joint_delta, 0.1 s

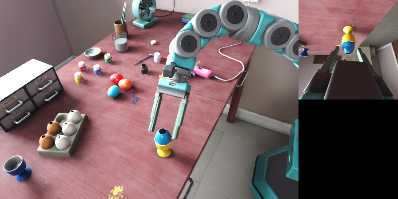R joints -36 12 6 9 30 29 123, 558 472 838, -3 70 -71, -100 1 6, 59. Torso joints 212. Camera 384 799 1301, 39 -62 -68, -88 -47 -9

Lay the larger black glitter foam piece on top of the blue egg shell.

R508498507498497503495500
